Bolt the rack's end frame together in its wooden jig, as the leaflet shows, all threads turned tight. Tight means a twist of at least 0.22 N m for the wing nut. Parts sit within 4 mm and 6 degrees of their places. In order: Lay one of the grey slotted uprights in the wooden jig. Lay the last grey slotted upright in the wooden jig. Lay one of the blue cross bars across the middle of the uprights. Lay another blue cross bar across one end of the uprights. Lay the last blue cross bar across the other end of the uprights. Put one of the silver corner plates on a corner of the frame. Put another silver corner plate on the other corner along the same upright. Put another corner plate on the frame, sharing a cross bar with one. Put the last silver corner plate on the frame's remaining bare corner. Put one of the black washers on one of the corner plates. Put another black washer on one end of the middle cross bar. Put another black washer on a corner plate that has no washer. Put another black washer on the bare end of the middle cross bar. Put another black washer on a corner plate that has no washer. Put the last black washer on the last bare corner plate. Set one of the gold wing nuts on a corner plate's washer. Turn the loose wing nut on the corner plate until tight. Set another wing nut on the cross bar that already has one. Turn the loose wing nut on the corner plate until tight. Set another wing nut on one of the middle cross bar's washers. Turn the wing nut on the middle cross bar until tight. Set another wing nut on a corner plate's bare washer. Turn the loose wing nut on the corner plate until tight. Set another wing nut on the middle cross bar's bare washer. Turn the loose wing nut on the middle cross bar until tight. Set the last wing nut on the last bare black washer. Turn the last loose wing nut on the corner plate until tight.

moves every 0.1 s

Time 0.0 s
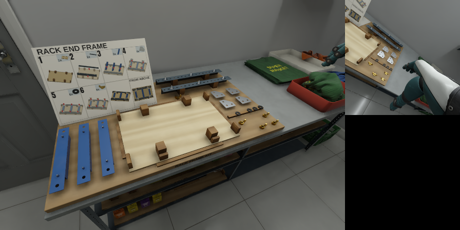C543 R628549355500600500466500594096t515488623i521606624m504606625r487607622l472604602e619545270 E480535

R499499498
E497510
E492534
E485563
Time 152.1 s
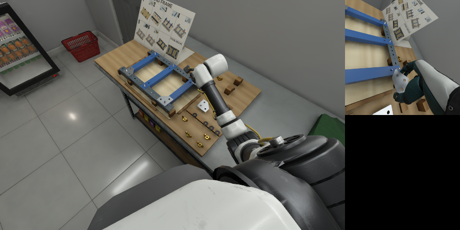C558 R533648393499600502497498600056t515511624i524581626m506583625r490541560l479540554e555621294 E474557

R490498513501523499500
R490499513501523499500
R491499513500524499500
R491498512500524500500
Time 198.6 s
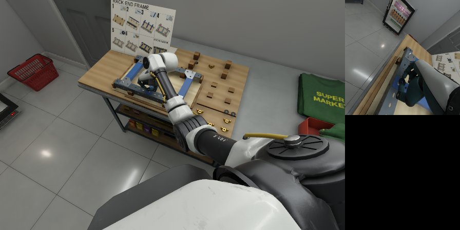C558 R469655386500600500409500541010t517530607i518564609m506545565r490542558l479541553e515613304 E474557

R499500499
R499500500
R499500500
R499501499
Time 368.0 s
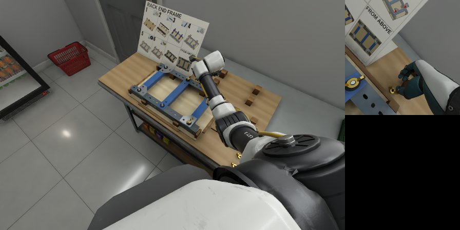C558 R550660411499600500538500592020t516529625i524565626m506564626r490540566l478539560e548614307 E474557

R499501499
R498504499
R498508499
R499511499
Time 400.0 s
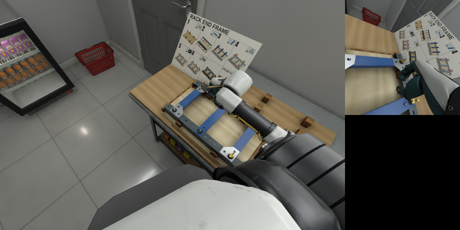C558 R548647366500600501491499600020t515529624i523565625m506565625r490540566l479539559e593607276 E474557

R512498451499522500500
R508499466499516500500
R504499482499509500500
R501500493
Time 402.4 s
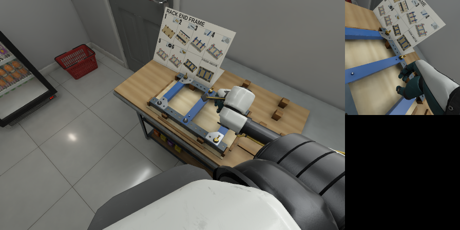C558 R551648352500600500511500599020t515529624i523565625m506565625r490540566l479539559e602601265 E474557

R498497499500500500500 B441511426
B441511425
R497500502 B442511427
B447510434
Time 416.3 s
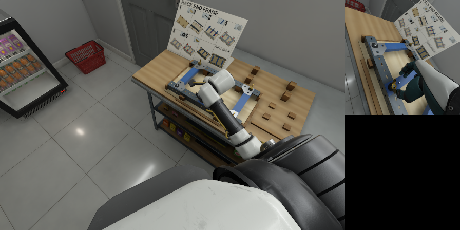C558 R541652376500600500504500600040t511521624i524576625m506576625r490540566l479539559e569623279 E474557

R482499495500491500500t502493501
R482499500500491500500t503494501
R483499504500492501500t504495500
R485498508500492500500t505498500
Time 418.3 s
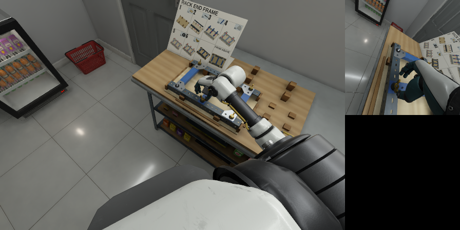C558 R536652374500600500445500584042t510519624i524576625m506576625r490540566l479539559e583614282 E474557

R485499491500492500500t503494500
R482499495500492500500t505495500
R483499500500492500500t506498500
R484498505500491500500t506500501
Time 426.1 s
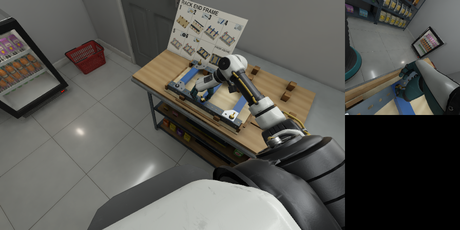C558 R535653370500600500400500504029t515524624i523568625m506568625r490540566l479539559e581607296 E474557

R503498499t500497500i500496500m500495500
R503498499i500496500m500496500
R503499499t501510498i500496499m500496498
R503499499t502528492i499489496m499489495r500500497l500500498
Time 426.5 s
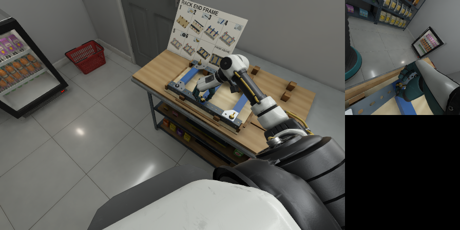C558 R536653370500600500400500504018t516529624i523562625m506561624r490540566l479539559e583606296 E474557

R503499499t500503500i500499500m500501500r500500501l500500501
Rt500500501i500502501m500501501r500500501l500500501
R500498499t501511497i500498500m500497499r500500499l500500499
Rt502520493i499491497m500491496r500500497l501500497
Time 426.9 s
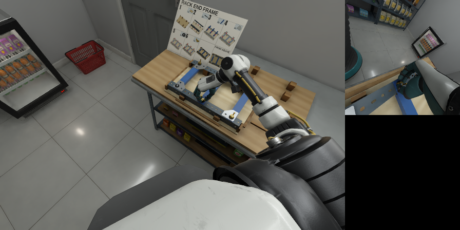C558 R537653370500600500400500504008t515536623i523558624m506559623r490540565l478539558e583606296 E474557

Rt501515495i499492498m500492498
Rt501508498i500498500m500494499r500500497l501501497
Rt501504499i501503501m500496499r500500497
Rt500502500i501504502m500497499l500500498
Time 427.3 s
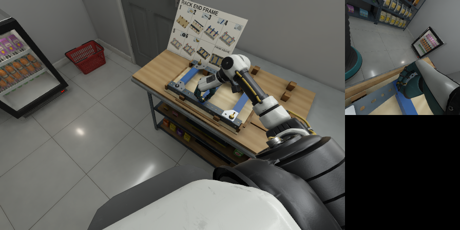C558 R537653370500600500400500503006t516536623i523555623m507558624r490540561l479540555e584606296 E474557

R499499500500503500500t500499500i501505502m500498500r500501497l500500498
R499499500500507500500t500498500m500499500l500501498
R499499500500513500500t500498500i500503500m499500500r500501499l500501499
R499499499500518499500t500500501i500500501m500499500r500501501l500500501
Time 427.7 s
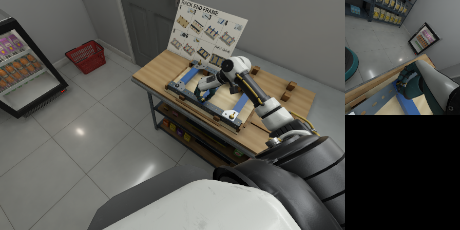C558 R537653370499600500401499516011t515533623i523560625m506558624r490541559l478541553e585605294 E474557

R499499500500521499500i500499500r500500503l501499502
R499499500500521500500t501501500i500499500l501499503
R499499500500521500500t501501500r500499503
R499499500500522500500l500500502
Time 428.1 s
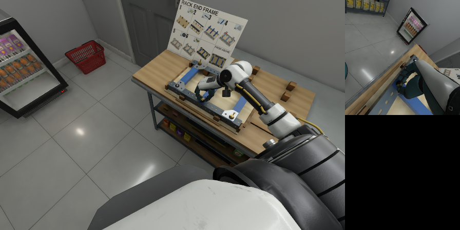C558 R537653370500600500410500543013t513531624i523559625m507560626r490541562l479539556e590605289 E474557

R498499500500522500500t502501500r500500502
R498500500500522500500m499497499l500500501
R499500500500522500500
R499500500500522500500r500500501l500500501
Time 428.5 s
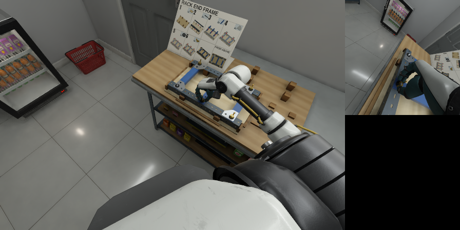C558 R536653370499600500426500568014t512531625i523559625m507561626r490541564l479539557e591607284 E474557

R499500500500522499500
R499500501500522499500m499497499
R500500501500522499500
R500500500500520500500
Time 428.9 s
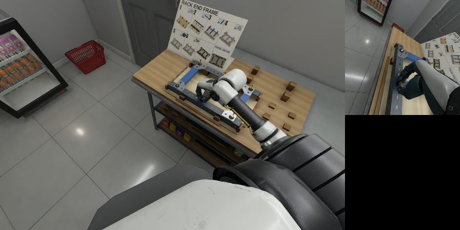C558 R536653371499600500448500586015t511530625i523559625m507561626r490541564l478540558e587612280 E474557

R500500500500517499500
R500500500500512499500
R501500500500508499500t505502500
R501500500500506499500
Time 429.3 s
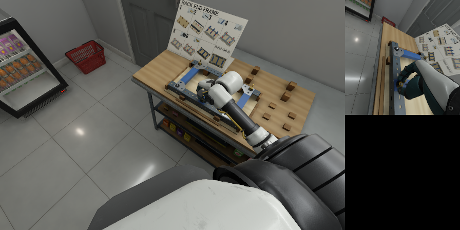C558 R536653371499600500462499592015t510530624i523559625m507562626r490541564l478540558e582616278 E474557

R501500500499506499500
R501500500499507499500
R501500500500507500500
R501500500500507499500i500503501m499501499
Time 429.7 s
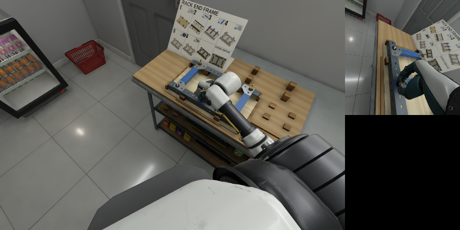C558 R536652371499600500469499595016t509529624i523559625m507562626r490541564l478540558e580618277 E474557

R501500500500506499500
R501500500499507499500
R501500500500507499500
R501500501500507499500
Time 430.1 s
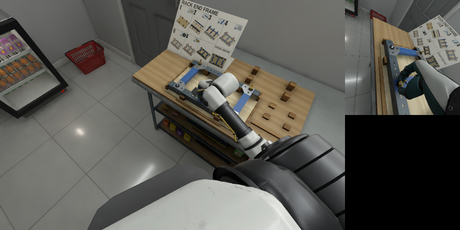C558 R536653371499600501477499597018t509530624i523561626m507564626r490541564l478540558e576620276 E474557

R501500501500506499500
R502499501499506499500
R502499501499507499500
R501500501500507499500
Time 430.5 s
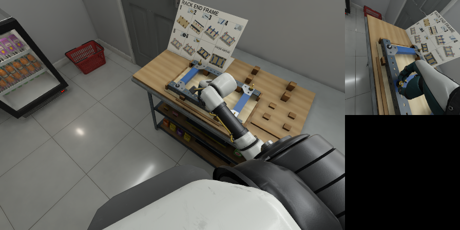C558 R536653371499600500484500599018t508530624i523562626m508564626r490541564l478540558e574622276 E474557

R501500501500507500500
R501500500500507499500
R501499500500507499500
R501500500500506499500
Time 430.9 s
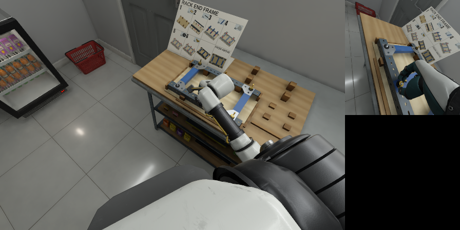C558 R536653371499600501493499600018t507530624i523562626m508564626r490541564l478540558e570624275 E474557

R502500500499507499500
R502500500499507499500
R502500500499507499500
R502500500500507499500
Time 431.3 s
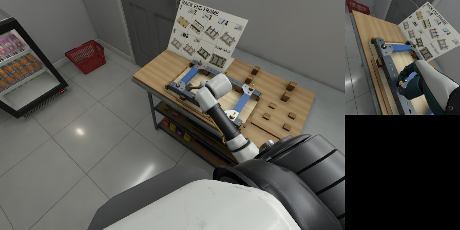C558 R536653371499600500500500600018t507530624i523562626m508564626r490541564l478540558e568625275 E474557

R500499499500499500500
hold
hold
R500499500
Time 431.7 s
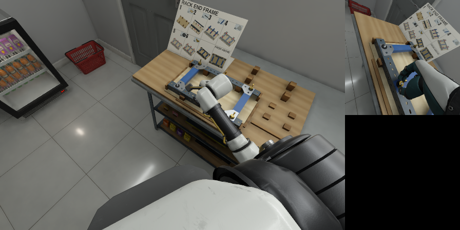C558 R536653371498600500499500600018t508530624i523562626m508564626r490541564l478540558e568625275 E474557

hold
R500499500500501499500
R502500501499505498500
R503501502499509498500
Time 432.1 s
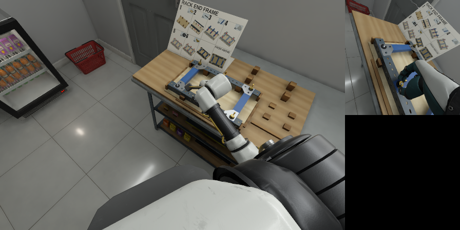C558 R536653371499600500502500600018t507529624i523562626m508564626r490541564l478540558e567625275 E474557

R503501502499514498500
R503500501500515498500
R500499500500498500500
hold
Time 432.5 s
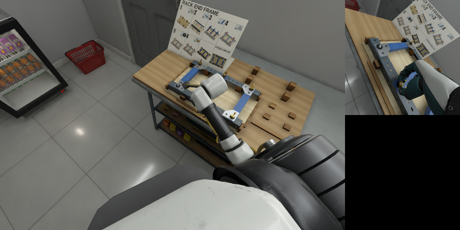C558 R536653372499600500508500600018t507529624i523562626m507563625r490541564l478540558e563627275 E474557

hold
hold
hold
R501500500500507499500
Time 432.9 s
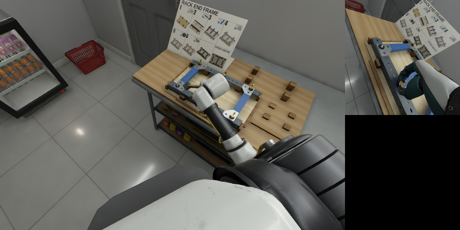C558 R536653372499600500506500600018t508529624i523562626m507563625r490541564l478540558e564626275 E474557

R503501501499513498500
R503501501499518498500
R499499499500498500500
hold
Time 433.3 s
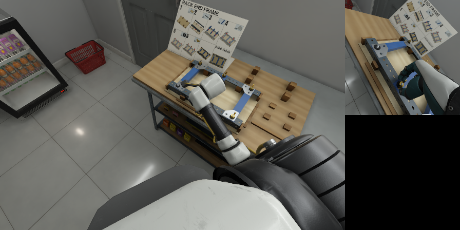C558 R536653372499600501513500599018t506529624i523562626m507563625r490541564l478540558e560627275 E474557

hold
R500499500
hold
hold
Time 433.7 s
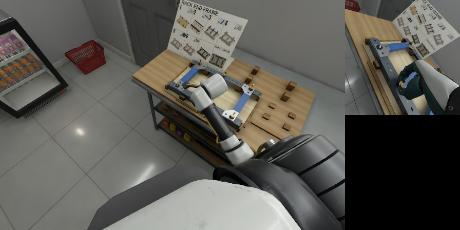C558 R536653372499600501511499599018t507529624i523562626m507563625r490541564l478540558e562627275 E474557

R501500500500504499500
R502500501499507498500
R502500501499512498500
R499499500500499500500
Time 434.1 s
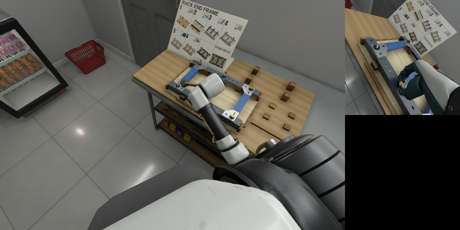C558 R536653372500600500519500598019t506528624i523562626m508563625r490541564l478540558e559628276 E474557

hold
hold
hold
hold
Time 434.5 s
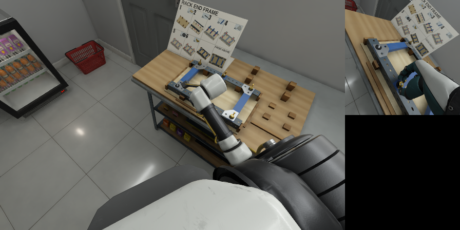C558 R535653372499600501514499599019t507528624i523562626m507563625r490541564l478540558e561627275 E474557

R501500499500493499500
R503500499499484498500t508501500i500503500m499501500
R503500499499479498500t508495500i500509500m499507500r500500501l501500501
R502500499499479499500t506490500i500513500m499512500
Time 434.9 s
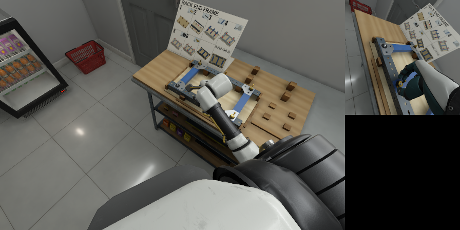C558 R537653372501600500493500600026t513526624i523567626m507568625r490541565l479539559e568625276 E474557

R500498499500482500500t504489500i500511500m499511500r500500501
R499494499500486501500m500507500
R498489499500490500500t500497500
R498484499500493500500
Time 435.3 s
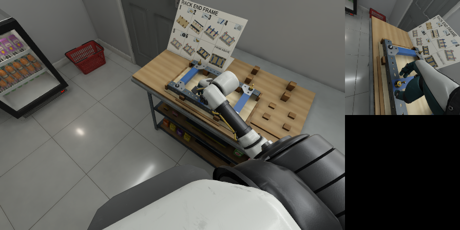C558 R536651371501600500476500597044t515517624i524576626m506577625r490541566l479539559e576620277 E474557

R498483501500495500500m500499500
R499486503500495500500m500499500
R500492507500492500500
R500497509500490500500
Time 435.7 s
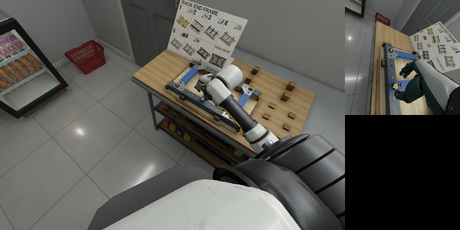C558 R536646373501600500467500594044t515517624i524576626m506576625r490541566l479539559e580617280 E474557

R500500507500492500500
R499499503
hold
hold
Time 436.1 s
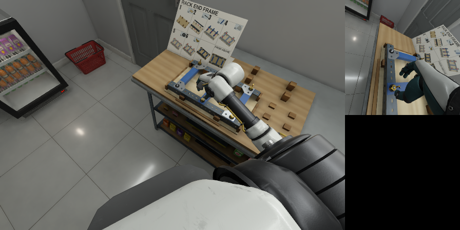C558 R536647374501600500462500593044t515517624i524576626m506576625r490541566l479539559e581615282 E474557

hold
R499502500
R499505500
R499509499
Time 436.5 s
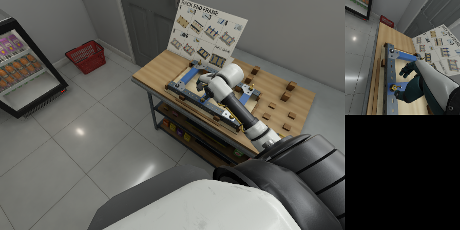C558 R536648375501600500462500593044t515517624i524576626m506576625r490541566l479539559e581616282 E474557

R499511499
R499512499
R499509500
R499505499
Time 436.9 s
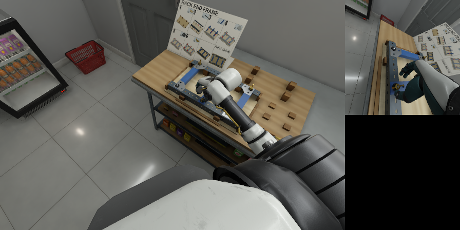C558 R536653375501600500462500593044t515517624i524576626m506576625r490541566l479539559e579618280 E474557

R499501499500500500500
hold
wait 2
R498499500
R496499500
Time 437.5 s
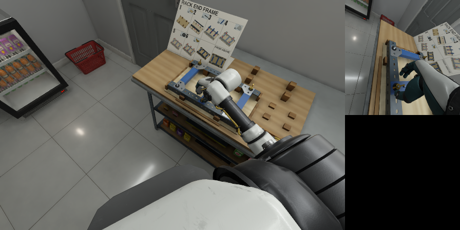C558 R536653374501600500462500593044t515517624i524576626m506576625r490541566l479539559e578618280 E474557

R494498500
R492498500
R492498501
R493499501
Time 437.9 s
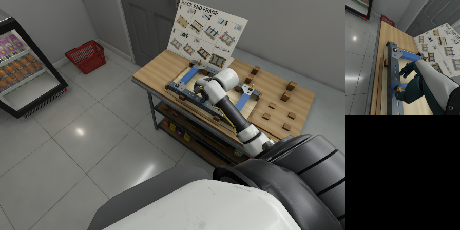C558 R534653375501600500462500593045t513516624i524576626m506576625r490541566l479539559e575620280 E474557

R493499502
R492499503t503503500
R492498504
R499499499t506507500
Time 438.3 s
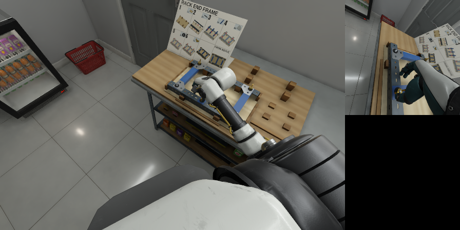C558 R532653376501600500462500593049t511512624i524576626m506576625r490541566l479539559e571621281 E474557

R501499497t507508500
Rt508509500
Rt506507500
Rt507507500
Rt507507500
R497499500500500501500t507505499i500502499m500502500
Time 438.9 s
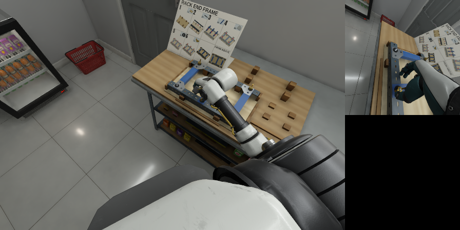C558 R533653375501600500462500593045t514516625i524576626m506576625r490541566l479539559e573620281 E474557

R498499498500497501500
R499498497500494502500t507505499
R500498497500492501500
R500498498500493501500
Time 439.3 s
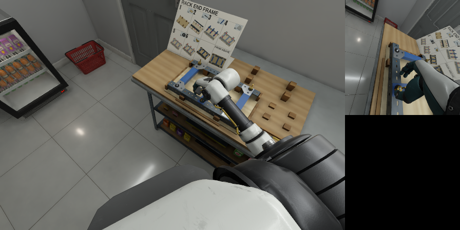C558 R534653374500600500456500590045t517518624i524578625m506578625r490541566l479539559e577618280 E474557

Rt504503500
Rt503501500
R499498499500500500500
Rt502500500
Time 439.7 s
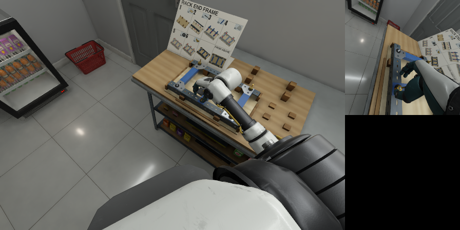C558 R534653374499600500453500588045t518518624i524578625m506578625r490541566l479539559e579617281 E474557

Rt500501500i500498500m500497499
R499499499t497500501i500489501m500488500
R500499498t497499500i500489500m500488500
R501499497i500488500m500489500
